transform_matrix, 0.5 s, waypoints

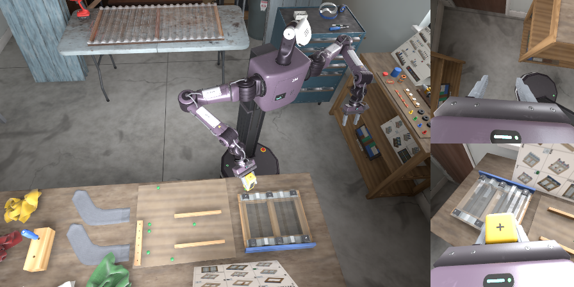R 442 -381 225, 66 9 -75, 14 -99 0, 42. L 355 387 204, 36 -12 -93, -34 -94 -1, 62. Base. Camera 868 -822 1404, -51 27 -82, 45 89 2
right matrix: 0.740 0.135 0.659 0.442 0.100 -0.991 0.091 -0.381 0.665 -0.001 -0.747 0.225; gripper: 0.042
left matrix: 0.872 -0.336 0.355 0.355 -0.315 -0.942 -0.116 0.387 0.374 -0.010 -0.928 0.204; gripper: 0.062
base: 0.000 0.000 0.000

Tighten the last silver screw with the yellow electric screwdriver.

right matrix: 0.740 0.135 0.658 0.442 0.097 -0.991 0.095 -0.381 0.665 -0.006 -0.747 0.217; gripper: 0.032
left matrix: 0.873 -0.336 0.354 0.355 -0.315 -0.942 -0.115 0.387 0.372 -0.011 -0.928 0.204
